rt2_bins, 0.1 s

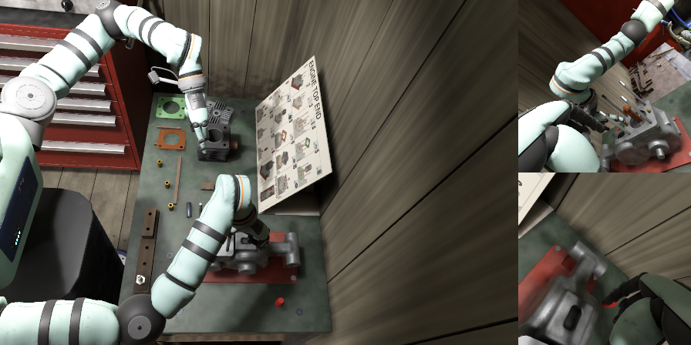R 600 -13 947, -25 -5 -97, 93 -29 -23, 52, tips 11 -6 104, 13 82 105, 5 36 62. L 473 186 1082, 8 -19 -98, -37 91 -21, 49, tips 13 3 105, 12 -81 106, 5 -37 62. Base. Camera 512 -331 1797, 12 51 -85, 99 -2 13

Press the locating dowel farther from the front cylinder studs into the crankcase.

0 129 128 127 128 128 128 129 128 128 128 128 128 128 128 128 128 128 128 128 128 128 128 100 128 128 128 128 128 128 128 128 128 128 128 128
